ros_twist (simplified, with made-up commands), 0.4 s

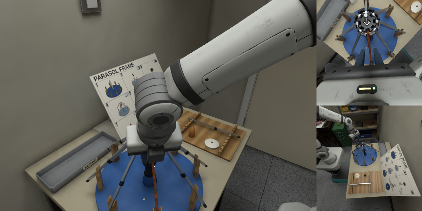R 454 145 182, 30 -25 -92, -64 -77 0, 26. Base. Camera 208 404 537, 57 -65 -50, -75 -66 1

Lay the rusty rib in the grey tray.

twist: {linear: {x: -0.039, y: 0.029, z: -0.081}, angular: {x: 0.00, y: 0.00, z: 0.00}}
gripper: {position: 0.026}
cmd_vel: {linear: {x: 0.000, y: 0.000}, angular: {z: 0.000}}
